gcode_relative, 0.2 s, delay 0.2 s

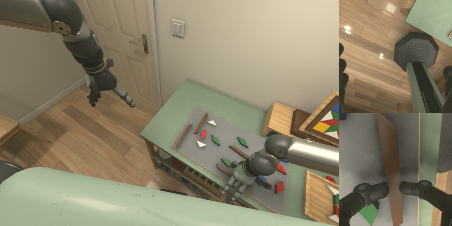R 305 -268 28, 0 1 -100, -91 41 0, 11, tips 0 -17 129, 23 93 137, 0 12 130, -23 96 135. L 427 287 321, 0 0 -100, 0 -100 0, 126, tips 0 76 145, 23 -74 147, 0 -74 147, -23 -74 147. Base. Camera 126 12 732, 57 10 -82, 17 -99 0

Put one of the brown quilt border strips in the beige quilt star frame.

T1 G91 G1 X1.2 Y-8.0 Z10.4 A0.0 B0.0 C0.0 S0.0
T1 M100 (index) 0.0 -3.7 2.3
